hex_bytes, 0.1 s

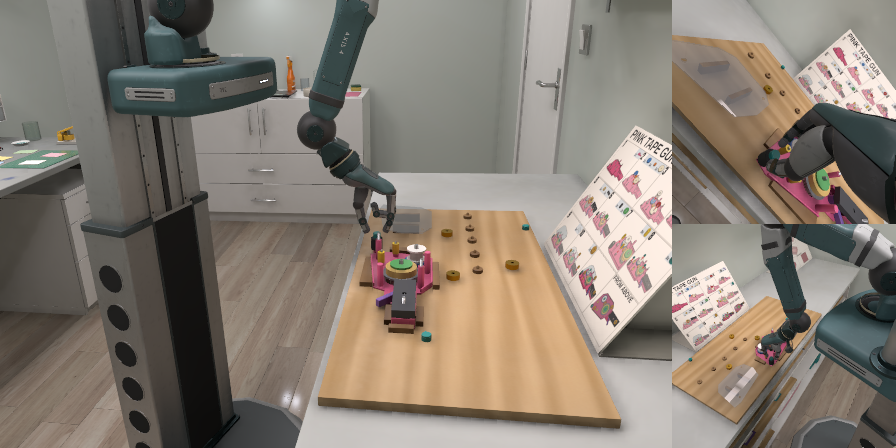R 69 415 1064, 0 100 -3, 100 0 -1, 13, tips 15 27 125, 15 67 126, 7 43 70. Base. Camera 493, -1 36 93, 100 3 0

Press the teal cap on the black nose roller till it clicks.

7FD8067F97FE823826DDD800800800800800800800800800800800800
